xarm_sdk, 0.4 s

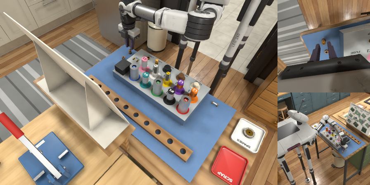R 556 -267 924, 1 1 -100, 0 100 1, 25. Base. Camera 1123 299 1572, -45 -39 -80, -66 75 0
arm.set_servo_cartesian([555.5, -266.7, 923.8, 179.6, 0.4, 179.8])
arm.set_gripper_position(189)
base.move(0.0, 0.0, 0.0)

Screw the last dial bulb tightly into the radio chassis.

arm.set_servo_cartesian([555.7, -265.4, 896.7, 180.1, 0.3, 179.8])
base.move(-0.1, -0.2, 0.0)
